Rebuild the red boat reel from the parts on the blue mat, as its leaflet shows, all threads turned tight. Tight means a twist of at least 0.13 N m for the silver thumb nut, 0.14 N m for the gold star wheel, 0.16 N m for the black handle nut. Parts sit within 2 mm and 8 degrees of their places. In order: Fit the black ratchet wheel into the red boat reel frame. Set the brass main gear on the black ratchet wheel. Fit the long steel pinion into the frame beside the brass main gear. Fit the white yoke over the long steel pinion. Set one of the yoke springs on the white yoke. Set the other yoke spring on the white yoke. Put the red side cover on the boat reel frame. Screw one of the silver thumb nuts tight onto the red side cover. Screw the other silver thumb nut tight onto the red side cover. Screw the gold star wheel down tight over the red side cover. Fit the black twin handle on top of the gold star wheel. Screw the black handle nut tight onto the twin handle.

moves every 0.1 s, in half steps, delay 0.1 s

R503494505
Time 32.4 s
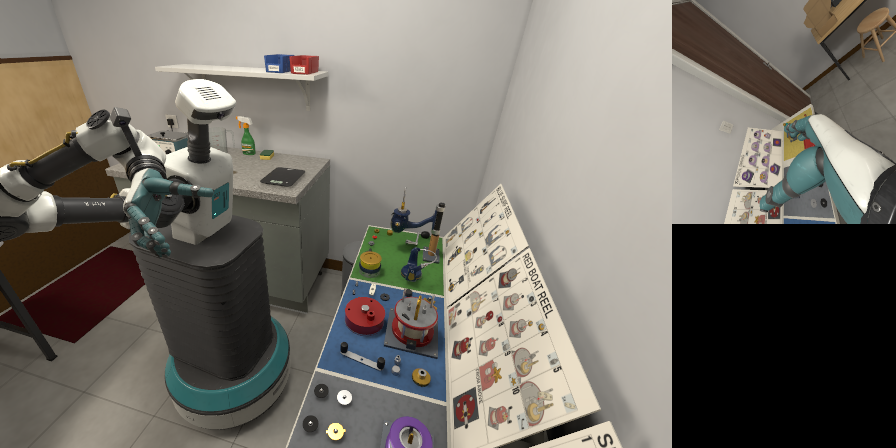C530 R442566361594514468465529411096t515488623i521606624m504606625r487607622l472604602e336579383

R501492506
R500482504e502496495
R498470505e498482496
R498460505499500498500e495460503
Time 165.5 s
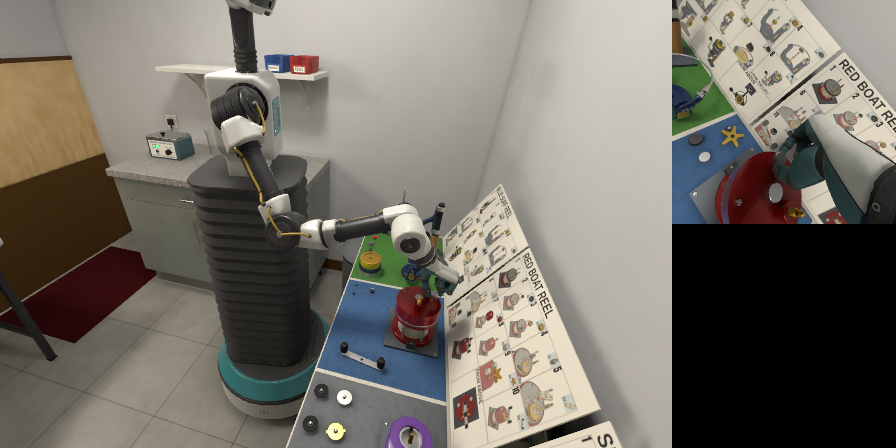C530 R570646408500600500600500506006t514532624i515563626m506544568r491540560l479540554e471613428

R496496503498608500500
R497496505498610500500m500500497l500501498
R498496502498608500500m500501498r499501499
R496496503498608502500
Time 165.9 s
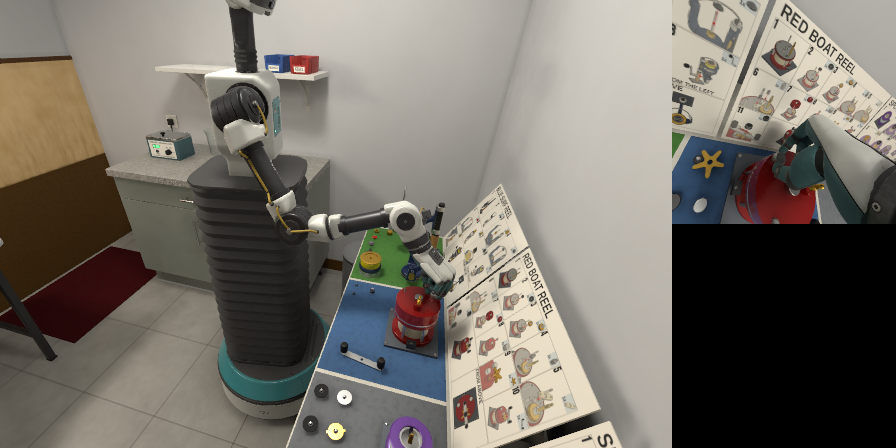C530 R570646408500600501576500435006t515532624i515562626m507544564r491541557l479541552e475617444

R497496505498610502500
R499496504498608502500t504513496r500502499l500501500
R499496504498606502500
R499494504498586502500
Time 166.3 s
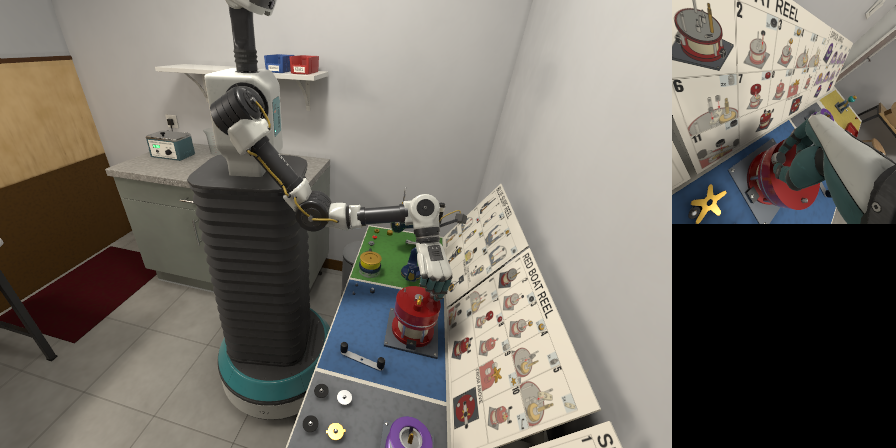C530 R569646408501600501511501401007t513532624i515562626m507545563r490542556l478541551e489609453

R499494506498548500500t507513497
hold
Rt509513497
hold
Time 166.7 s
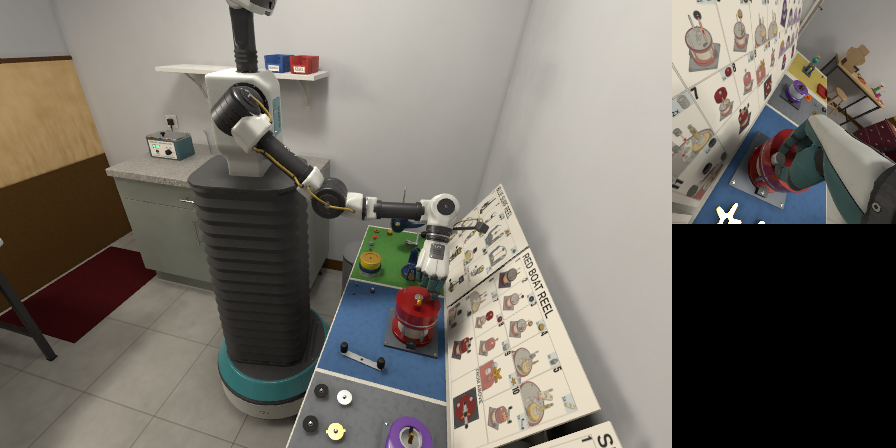C530 R569646408500600499472500404006t511532624i515561626m507545563r490543556l478542551e498601454

Rt508511497i502488496
R503496504500494500500t502504499i501495499
R503496504500484500500t498499500i500501500
R502496502500452500500t499496500i500503500
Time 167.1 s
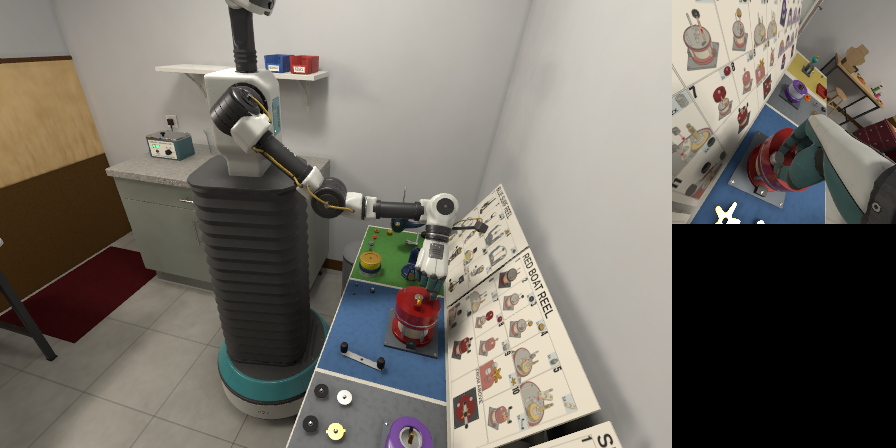C530 R569646408500600500474500403007t512532624i515562626m507545563r490543556l478542551e497602454

R502496502500418502500t500494500i500504499
R498496502500396502500t502494500i500504499m500500503r500499502l500500502
R496496503500392500500t503498500m500499507r500498506l501498505
R496496503500390498500i500501500m500499504r500498504l501497505
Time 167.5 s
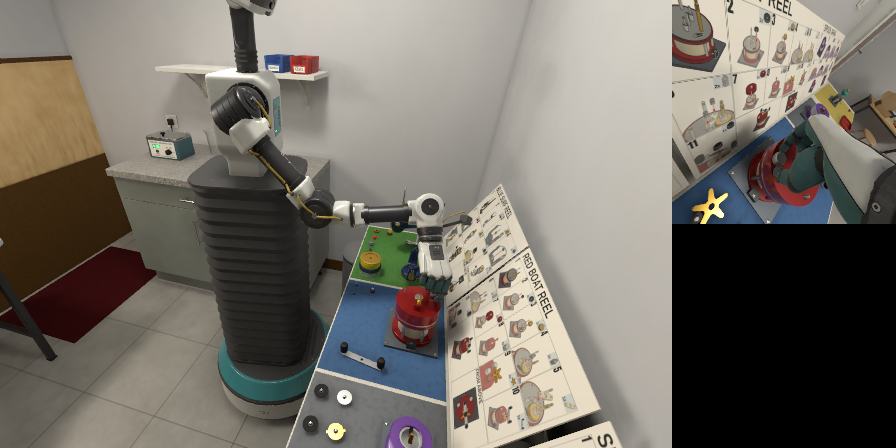C530 R570646408499600500521500402014t511527624i515566625m507545564r490543556l478542551e487611453

R498496500500390498500t502501500m500499506r500497504l501498505
R498496500500390500500m500500505r500498503l500500503
R498496502500392500500m500500505r500499503l500500502
R500496502500392500500l500500502
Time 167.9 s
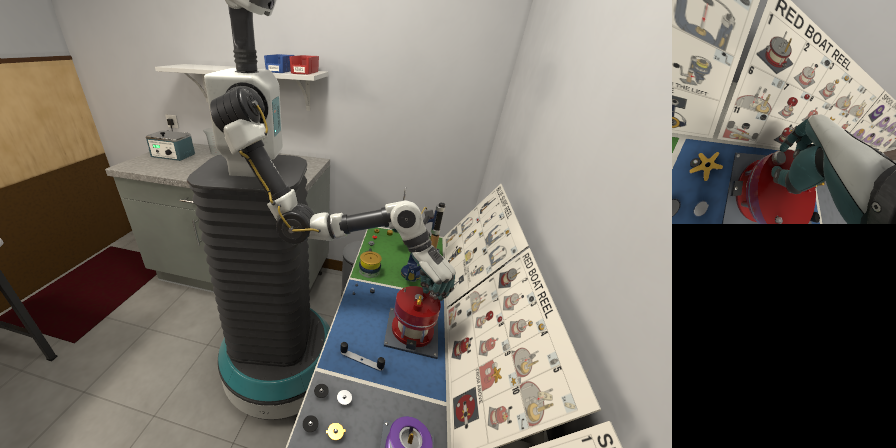C530 R569646408500600500584500445014t514527624i515567625m507544571r490539562l479540557e474617442

R500496502502392500500r500500502
R500496502502394500500m500500501r500500502
R498494500502398500500t501500500
R496494503491424495500r500501501
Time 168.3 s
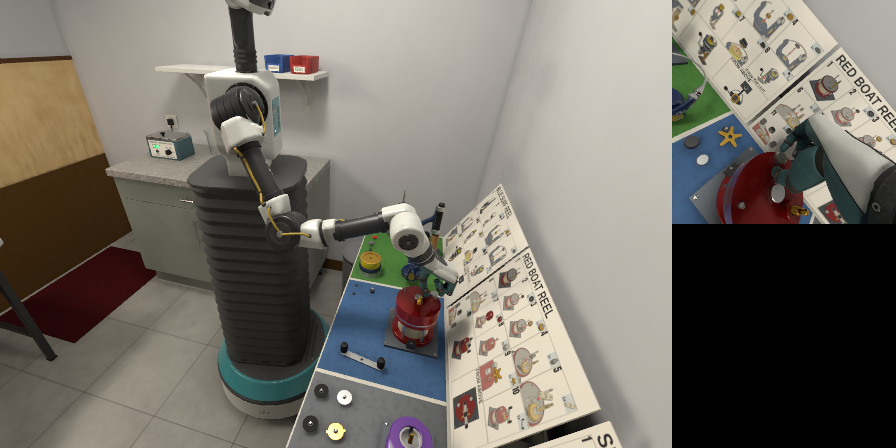C530 R569646408500600499598500517014t514527624i515567625m507544574r490539565l479540559e472612427

R497494507478456489500
R494498511471478484500
R493498509471486480500
R493498507470486478500
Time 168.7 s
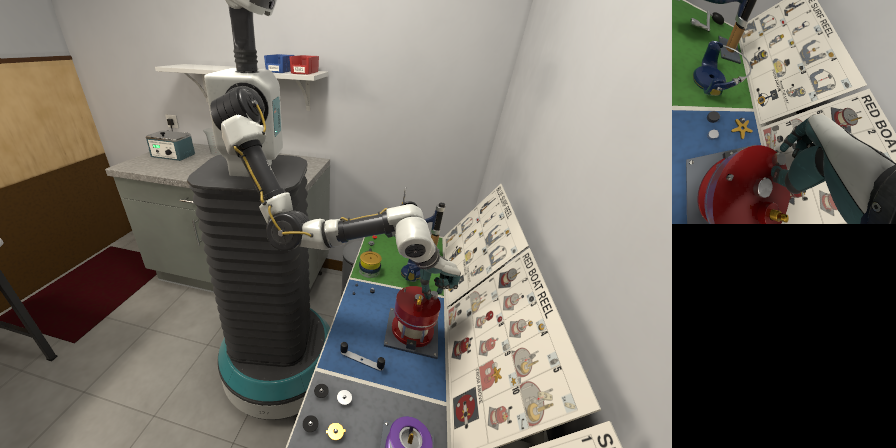C530 R570646408508599487585500553014t515527624i515567625m507544574r490540566l479540559e472610424

R493500505470486478500
R495500505470486478500
R495500507472486478500
R495498507481490485500
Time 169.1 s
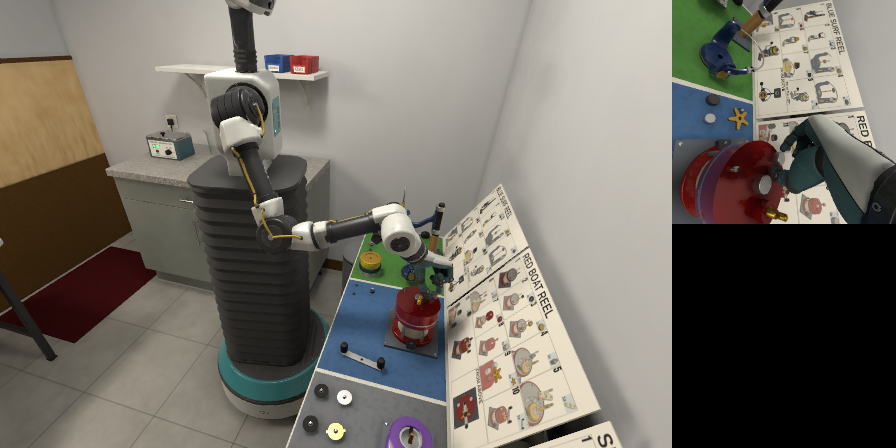C530 R569646408525592468579500561014t515527624i515567625m507544574r490540566l479540559e465616428

R496498503491496493500
hold
hold
hold
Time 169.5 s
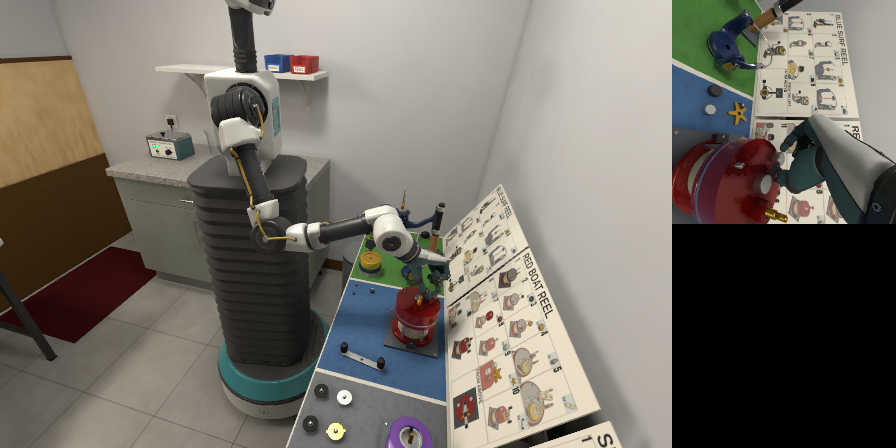C530 R569646409532587462576500565014t515527624i515567625m507544574r490540566l479540559e461618429

hold
hold
R500496502
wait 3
Rt500504500i500495500
hold
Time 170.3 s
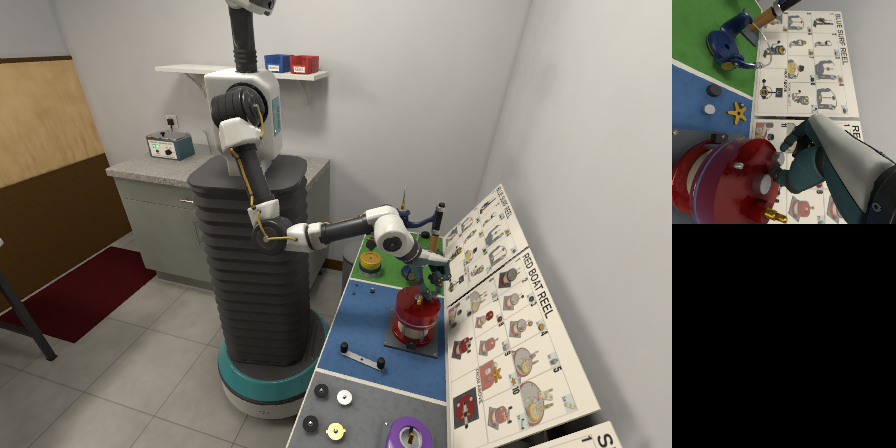C530 R569646408532587462576500565014t515527624i515567625m507544574r490540566l479540559e462618429

Ri500495500
Rt500503500i500495500
Rt500508498i501490497m500500499r500500499
Rt502520493i504479491m500500497r500500497l500500498
Rt503531487i506469485
Rt504531487i506470485m500500497r500500497l501500497
R498496502500506500500t503531486i505469485m500500497r500500497
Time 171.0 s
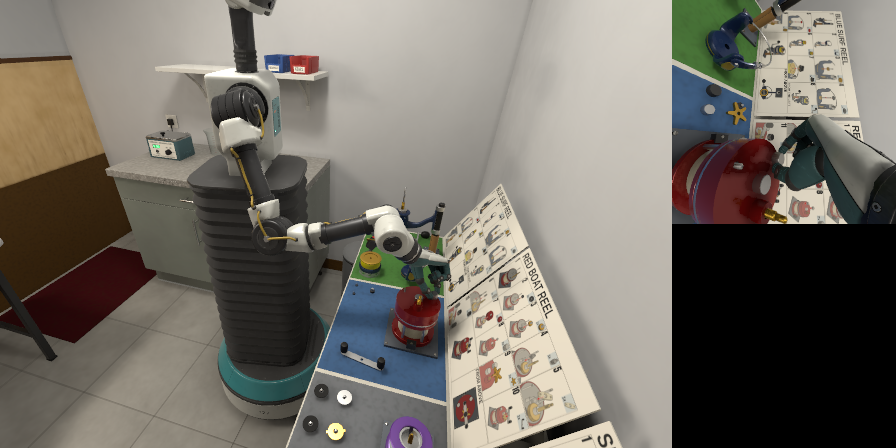C530 R569646408532587462576500565006t515531624i516561625m507544572r490540564l478540558e462618429

R501496504500520498500m500500497r500500497l501501498
R501496506500534498500m500500497r500500497l500500498
R503496506500540500500
R503496504498542500500t505531486m500500497r500501497l500500498
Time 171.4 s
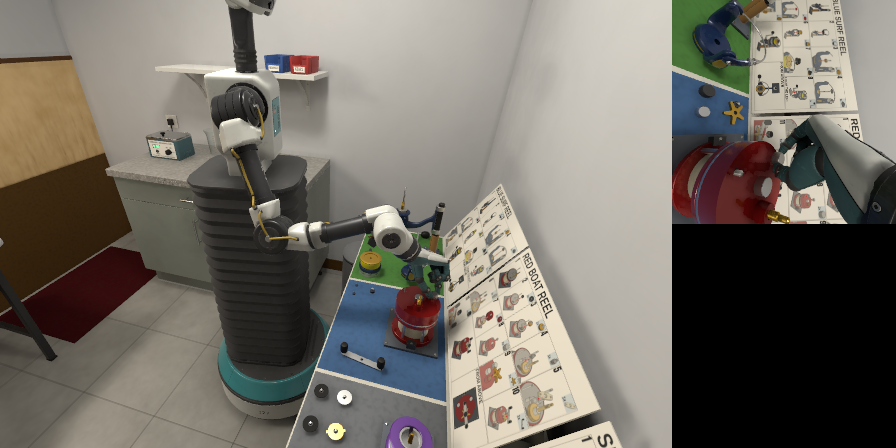C530 R569646409528587458584499555005t514532624i516561625m507544568r490540560l479540555e462619433

R503496504498542500500
R503496504498542500500t508532486i505471486m500500497l500501498
R502496502498542500500
R502496502498542500500m500501498r499501499l500501498
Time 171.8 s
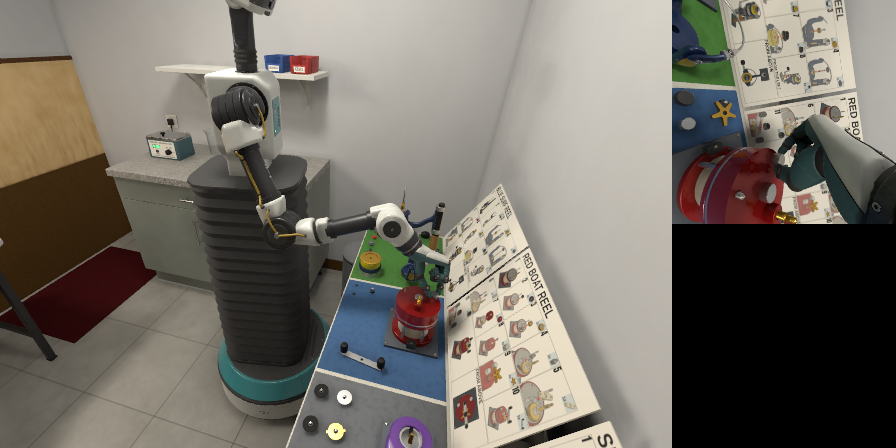C530 R570646409514587452596500528006t512531624i517560625m507544565r491541558l479540553e466621443

R504496497498542500500
R502496498498536500500
R501496496498520500500i505473487m500500499r500501499
R499496494498508500500
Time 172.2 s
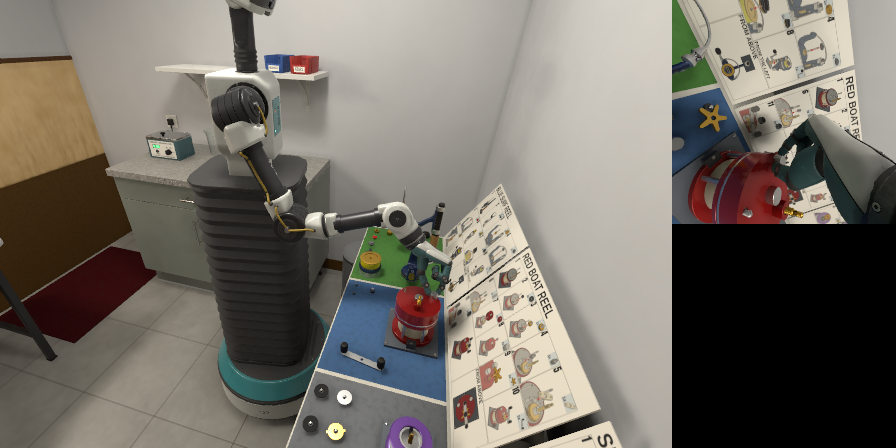C530 R570646410501587450600500501004t517533624i516558624m507545563r490542557l478541551e471620451

R496496490t499525488i505475487r500501499
hold
Rt498522490i504478489
Rt499509497i501491497
Rt500499500i500501500
Rt500497500i500503500
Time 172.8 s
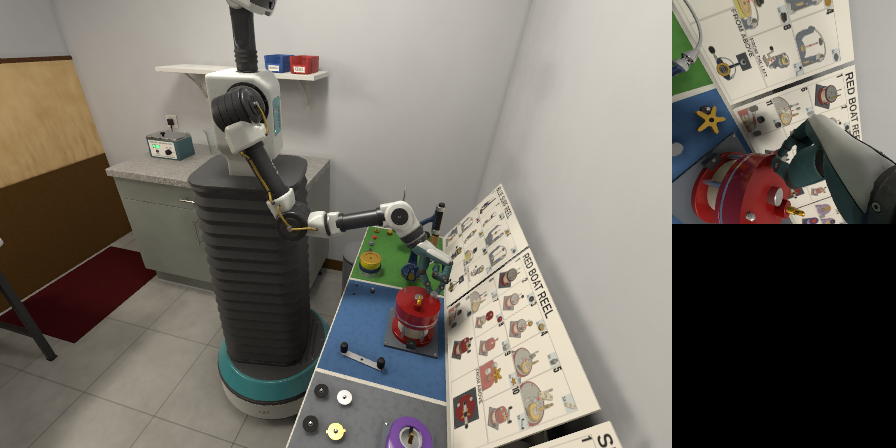C530 R570646410499587451600500497000t521537622i517556624m507545563r490543556l478541551e472620452

Rt499495500i500504500
Rt496492501i499506500m500499504r500499504l500500502
Rt492490502i498507500m500499506l500499503
Rt491492502i498507501r500497504l501498506
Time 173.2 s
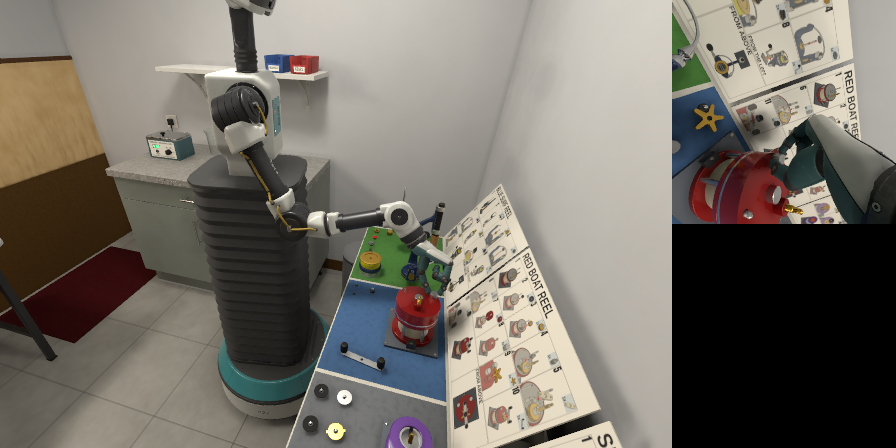C530 R570646409499587450600500497007t522532623i516563625m507544563r490542557l478541551e472620451

Rt495496501i499503501m499501505r500499505
Rt499500500m499501504r500500504l500500503
Ri500498500r500500504l500500502
Rm500500502l500500502
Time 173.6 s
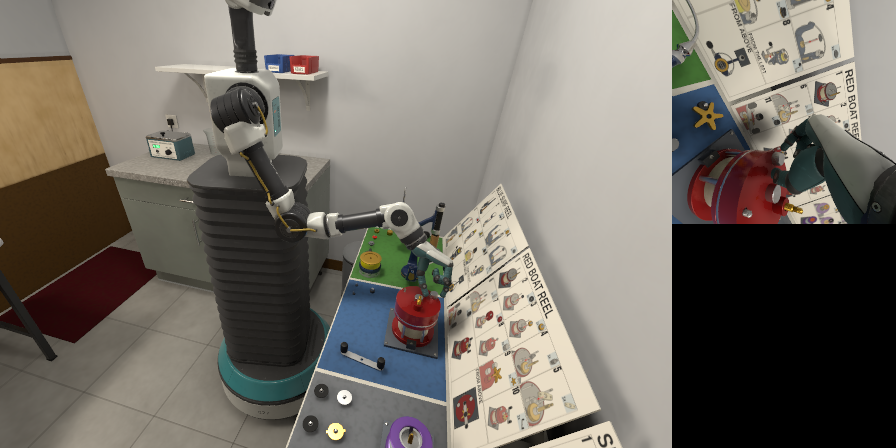C530 R570646409499586450600500497017t514525624i515569626m506544570r490540563l479540557e472620451

Rm500500502r500500502
hold
Rt500504500i500494500m500499502r500500501
hold
Ri501494500
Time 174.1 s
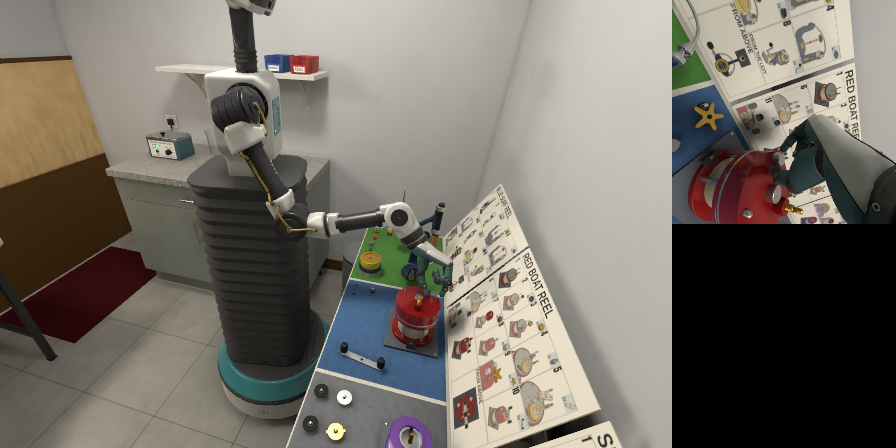C530 R570646409499586450600500497012t515528624i515565626m506544573r490540566l478540559e472620451

Rt500503501i501494500
Rt501503499i501494498
Rt502516495i503483493m500500498r500500498l500500499
Rt503528489i505472487m500500497r500500497l501500497
Rt503532486i506469484m500500497
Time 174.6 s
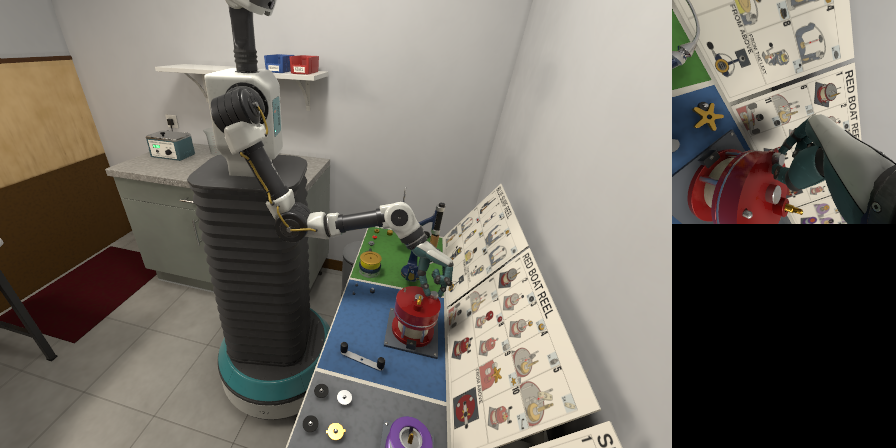C530 R570646409499586450600500497007t516530624i516561625m506543573r490540565l478540559e472620451

R498496502500506500500i506469485m500500497r500500497
R500496500500520500500m500500497r500500497l500500498
R502496500500534500500m500500497l500500498
R502496500500540500500m500500497r500500497l500501498
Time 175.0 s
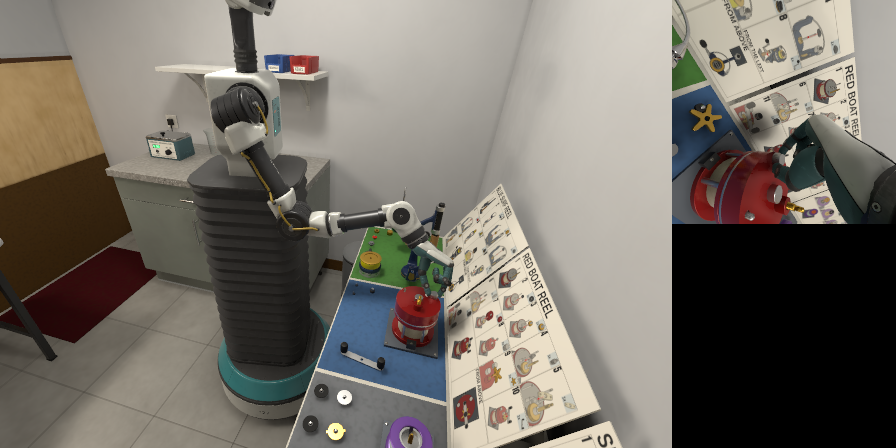C530 R570646409494587450599500488005t515531624i516560625m506543569r490540561l479540555e473620452

R502496498500542500500
R500496498500542500500t506532486m500500497r500501497l500501498
R500496498498542500500
R500496500498542500500t508532486m500500497r500501498l500501498
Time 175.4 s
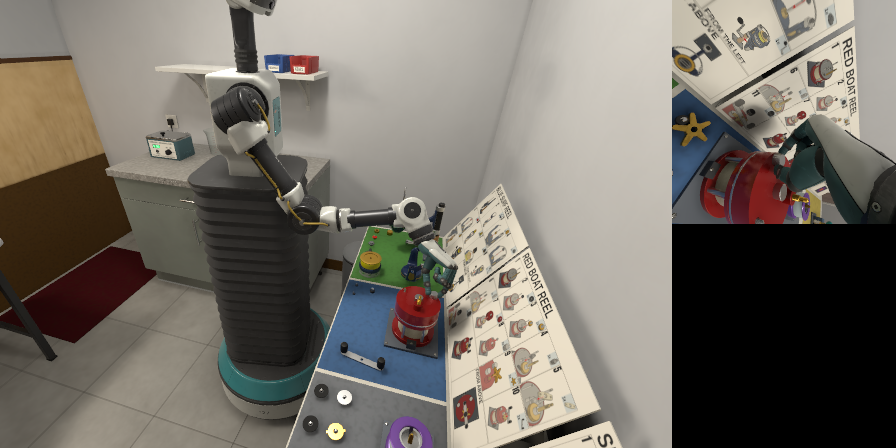C530 R571646409481587455592500461006t512530624i516559625m507544566r490540558l479541553e480616456

R498494500500536500500
R498494500500522500500
Rt510533486i506471486m500501499r499501499l500500499
hold
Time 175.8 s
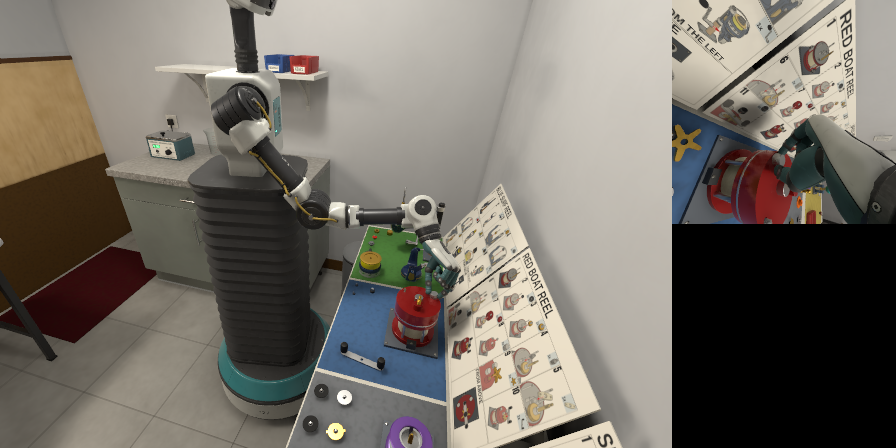C530 R571646408472587459582499443006t511530624i516559625m507544564r490541557l478542551e486612458

hold
Rt506521493i503482493
Rt501504499i500497499
Rt500498500i500502500m500499500
Rt500496500i500503500
Rt501495500i500505500m500500502r500499502l500500501
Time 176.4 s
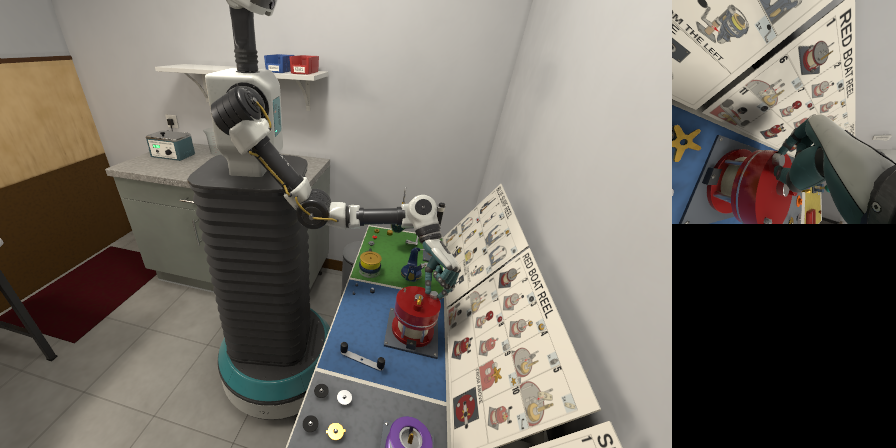C530 R571646408472587459582499443009t511529624i516561625m507544563r490542556l478541551e486612458

Rt502496500i499506500m500500502l500499503
Rt503499500i499506500m500499507r500499506
Ri500502500m500499505l501498505
R498498502500494500500l501500503
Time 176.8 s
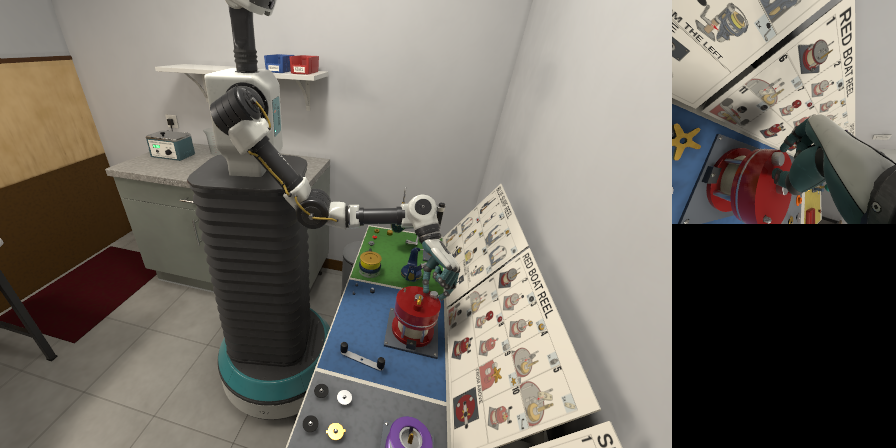C530 R570646408472587459582500442016t513525624i515567625m507544566r490541559l478541553e486612458

R496496503500482500500t501501500i500499500m500500502r500500502l500500503
R494496503500470500500m500500502r500500502l500500502
R495496505500464500500r500500502
R495498505500462500500m500500502r500500502
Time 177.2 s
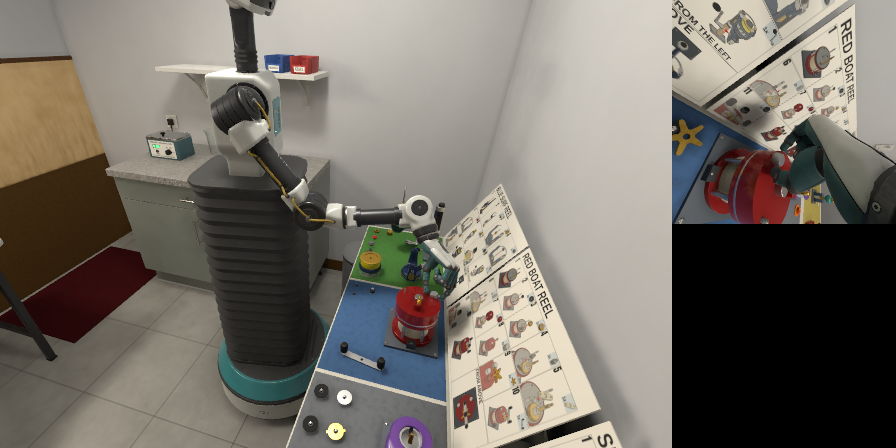C530 R570646408476587456588500452015t514526624i515568625m507543571r490540563l478540557e483614457

R495496505500464500500m500500502r500500502l501500501
R494496503500468500500m499500502
Rm499501502
R498496502500494500500l500499501
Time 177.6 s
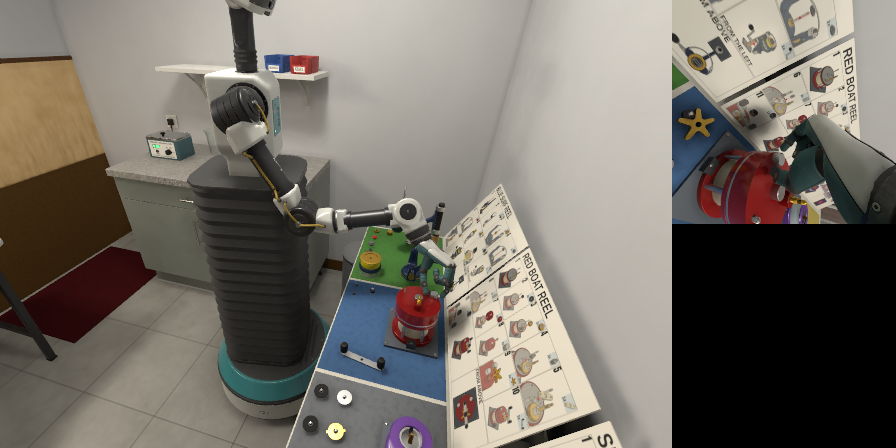C530 R570646409488587452597500475014t515526624i515568625m507543573r490540566l479540559e477618455

Rm500501501
R498496502
hold
hold
hold
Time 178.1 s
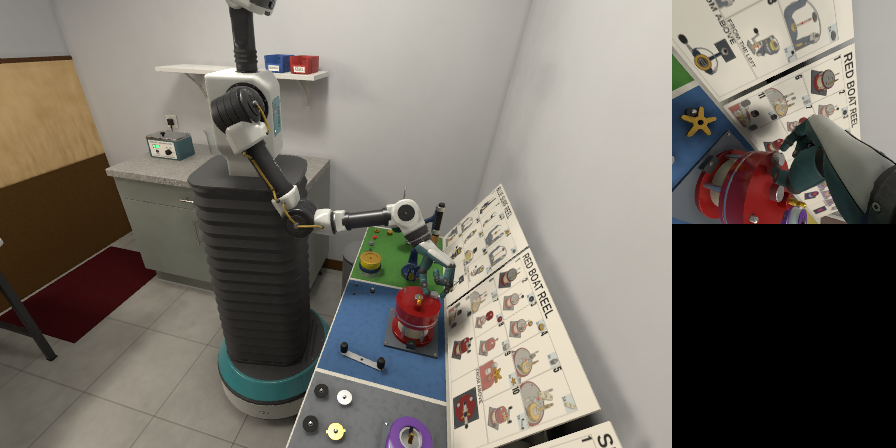C530 R570646409489587451598500478015t515526624i515568625m506544574r490540566l478539560e476618454

R496498501
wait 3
Rt501504500i500496500
hold
Ri500496500
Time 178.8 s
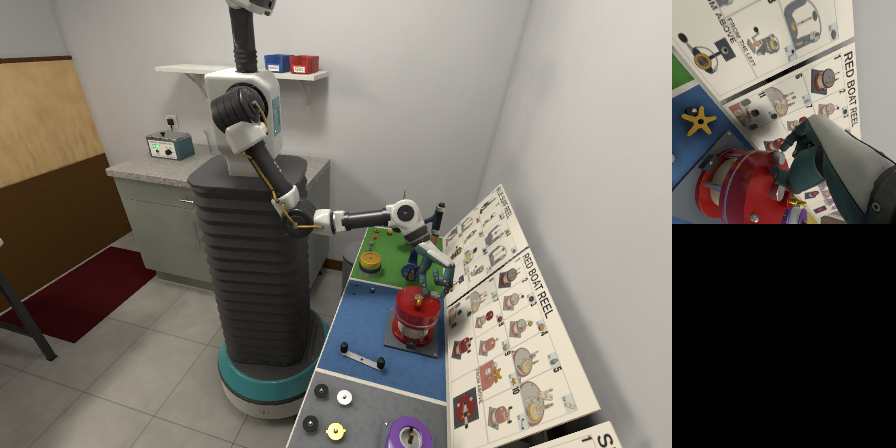C530 R570646408489587451598500478014t515527624i515567625m506544574r490540566l478539560e476618454

Rt500503500i500496500
Rt500503500i500496500
Rt500501500i499500500
Rt501508498i502490497m500500499r500500499l501501499
Rt502521493i504478492m500500497r500500497l501501498
Rt503531486i506468484l501500497
Ri505469485m500500497r500500497l501500497
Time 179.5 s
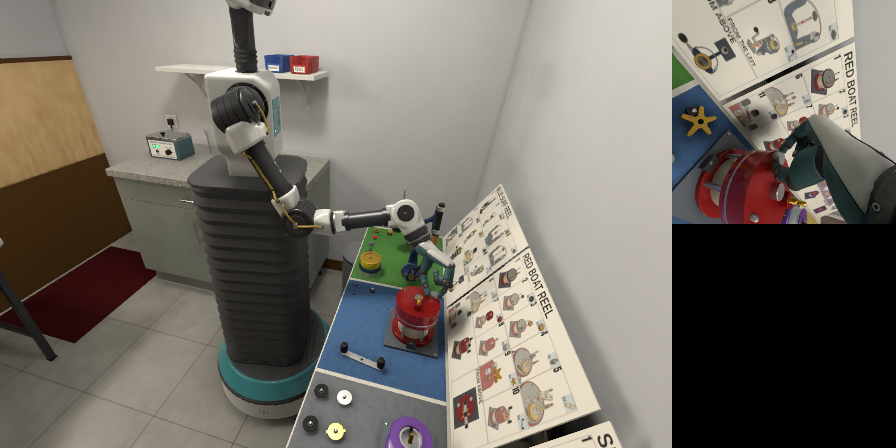C530 R570646408489587451598500478007t516531624i516562625m506544573r490540565l479539559e476618454

R498496502500506500500t503531487i505469485m500500497r500500497
R500496502500522500500i505469485m500500497r500500497l501500498
R502496502500534500500m500500497r500500497l500500498
R504496501498540500500
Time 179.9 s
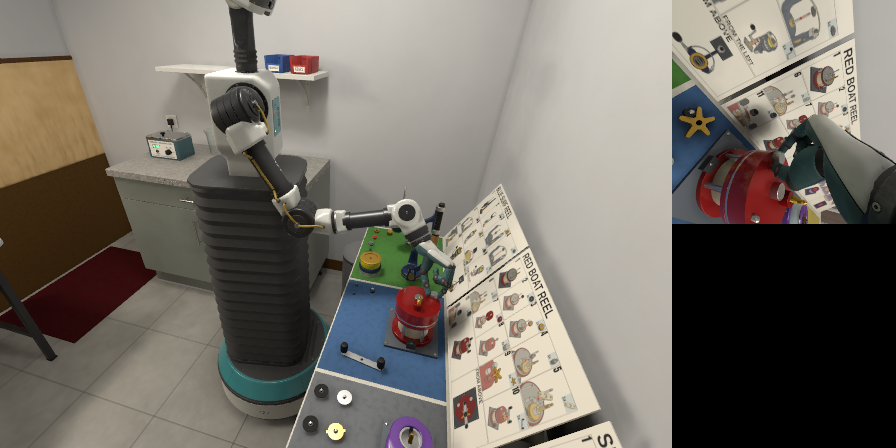C530 R570646408486587452596500472005t516532624i516561625m506544569r490540561l479539555e478617455

R502494502498542500500t504531486m500500497r500501497l500500498
R502494500500542500500
R502494500500540500500t507532486m500500497r500501498l500501498
R500494498500542500500
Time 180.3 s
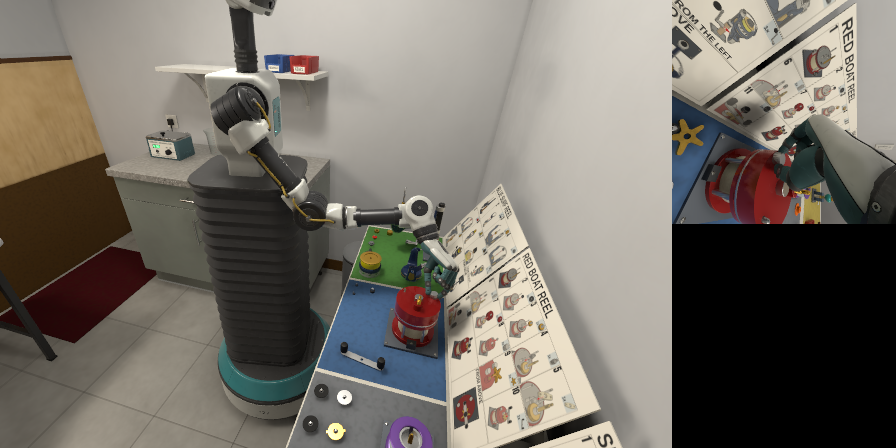C530 R570647408473587458584500446005t511532624i516560625m506544566r490541558l479539553e485613458

R498494498498536500500t511532485i505472486m500501498r500501498
R498494500498522500500
Rt512534485i504473487m500501499r500501499l500501499
hold
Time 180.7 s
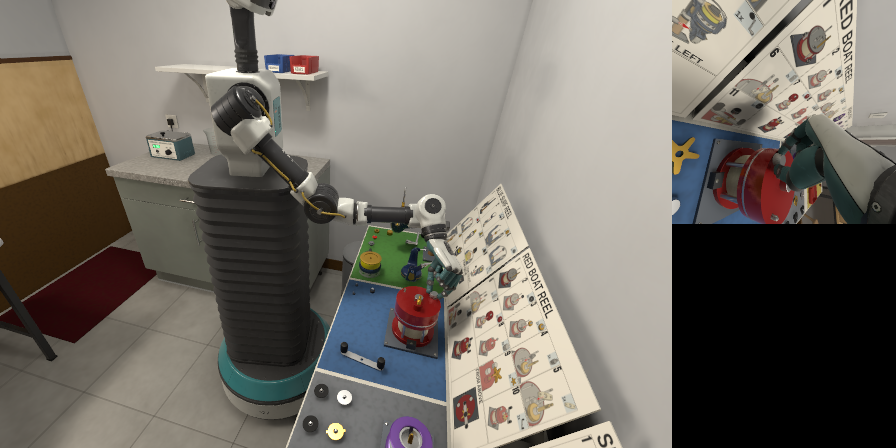C530 R571646409465587465569499428006t512531624i516559624m506545563r490542557l478540552e492607458

R491494497500500502500t506532485r499501499
R493496497t503530486
Rt502525489i503475489
Rt501511496i501489496r501500500
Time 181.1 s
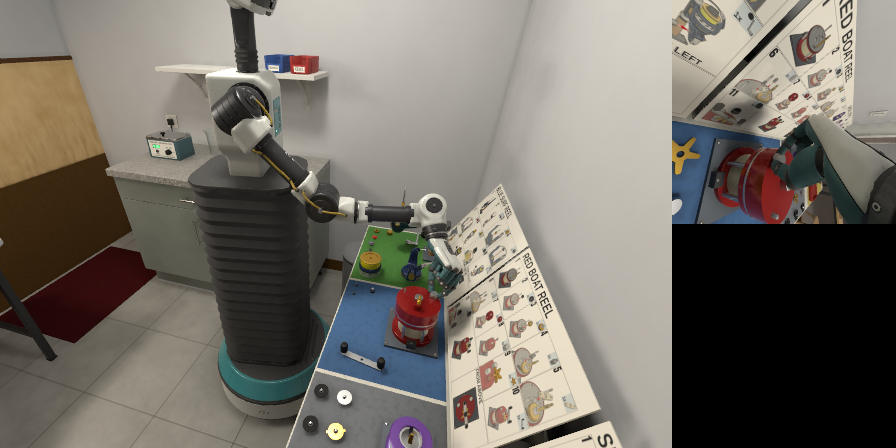C530 R571646409464587466569500428003t518534623i517560625m506545563r490542556l478541551e493607458

Rt500499500i500501500
Rt500497500i499503500
Rt500496500i500504500
Rt498492500i499508500m500499504r500498503l500499503
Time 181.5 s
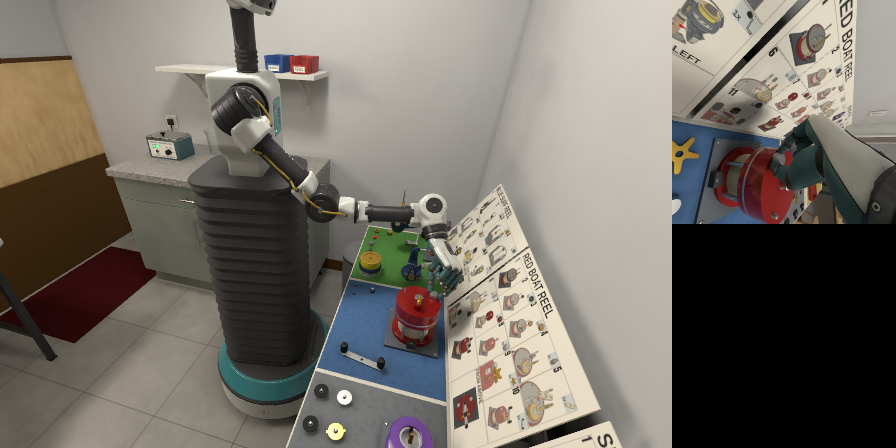C530 R571646409464587466569500427007t519531624i517562625m506545563r491542556l478541551e493607458

Rt496492500i498509500m500500506r499498506
Ri498504500m500500506r499499505l501498506
Rt498498500m500500506r500500503
R499484504500496498500t499501501m500499505r500500502l500500503
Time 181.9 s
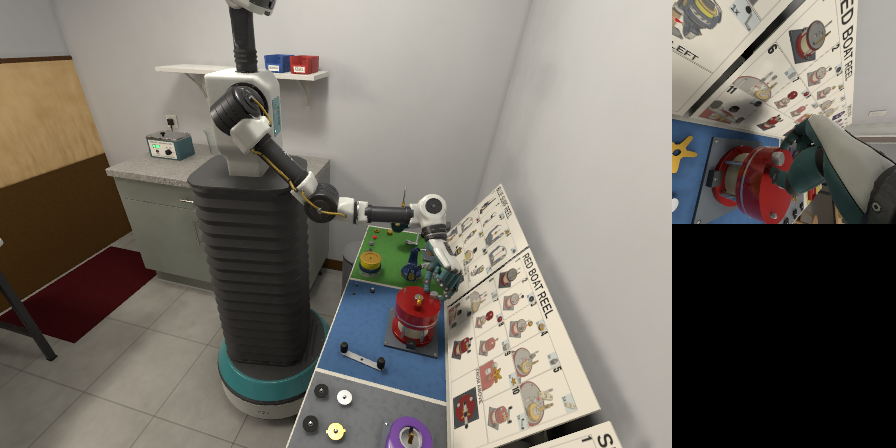C530 R570646408464586465569500427020t516523624i516571625m506545568r490540561l478540554e492607458

R497468505502492498500r500500502l500500502
R490462516504482497500r500500502l500500502
R484466527505474495500m500500501r500500502
R478484540507466495500r500500502
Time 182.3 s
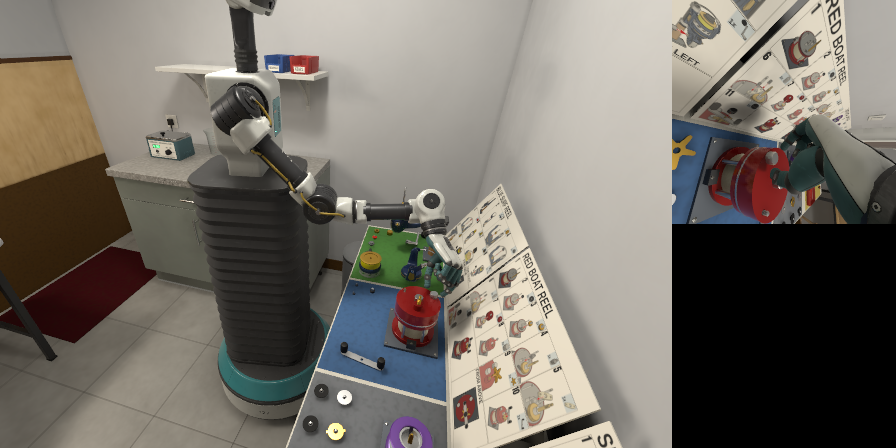C530 R570642409467587464573500432018t515524625i515570625m506544573r490541563l478539558e490609458

R475500547507462495500r500500502
R475514548508462497500
R475522547508462497500
R478528542508462497500l500500501
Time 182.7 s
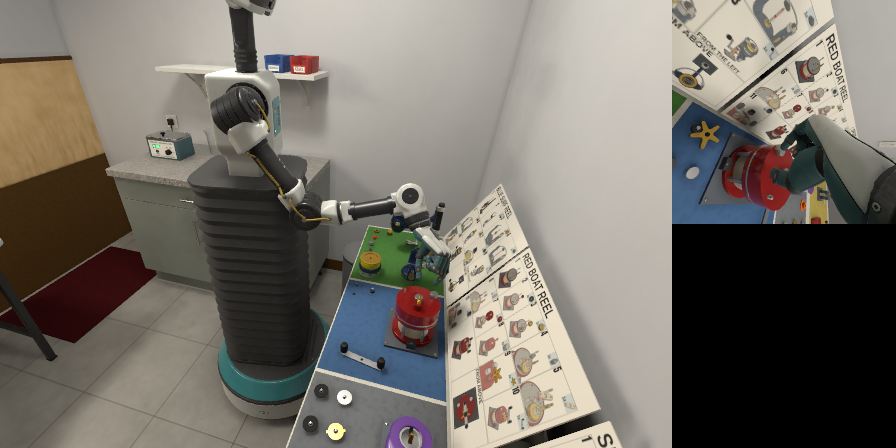C530 R566642418479590462588500452018t515524625i515570625m506544574r490540566l478539559e479617462

R478532538510462496500
R479534536510462496500
R481538533510462496500
R484542529508462499500
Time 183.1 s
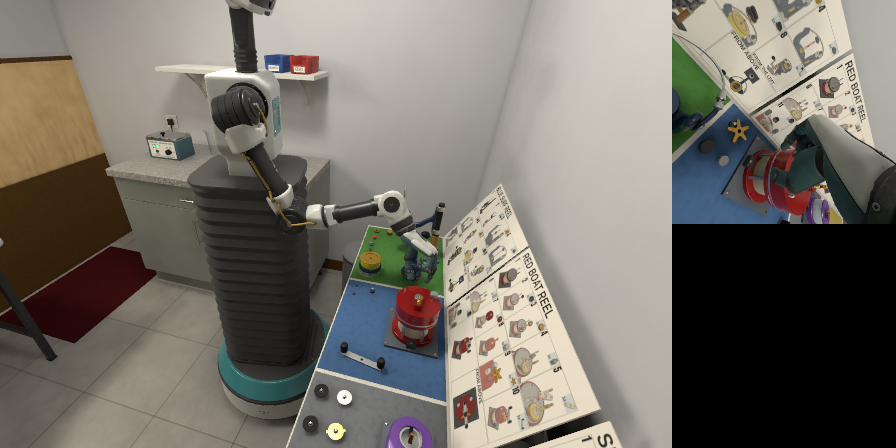C530 R562649426492593464598500478018t515524625i515570625m506544574r490541566l478539560e468622464

R486544525510462498500
R489546520510464500500
R490548516510464500500
R491548509508464501500
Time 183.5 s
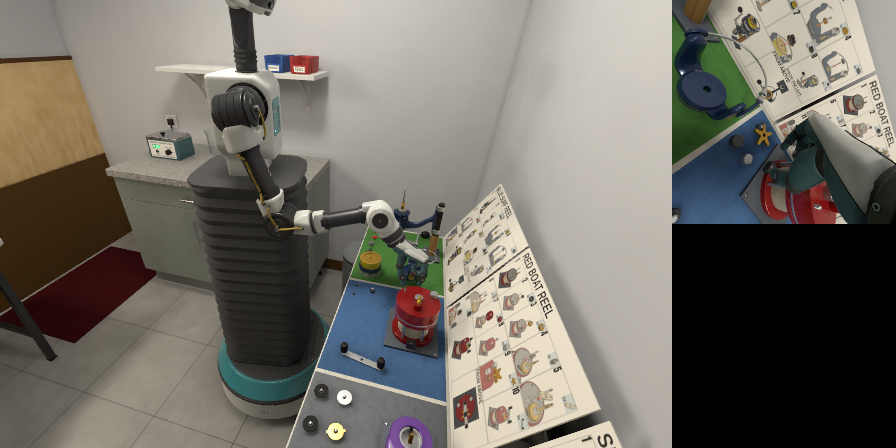C530 R560658431502595469600500504018t515524625i515570625m506544574r490541566l478539560e460625461

R493542505508468501500
R496526503506478501500
hold
hold
